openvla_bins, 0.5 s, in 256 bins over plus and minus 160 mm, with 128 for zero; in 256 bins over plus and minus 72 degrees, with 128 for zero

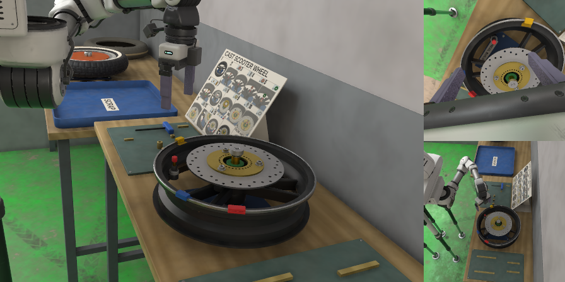R -76 -101 906, -8 91 40, 34 -35 87, 110. Base. Camera 541, 8 -91 -40

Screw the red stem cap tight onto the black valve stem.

done
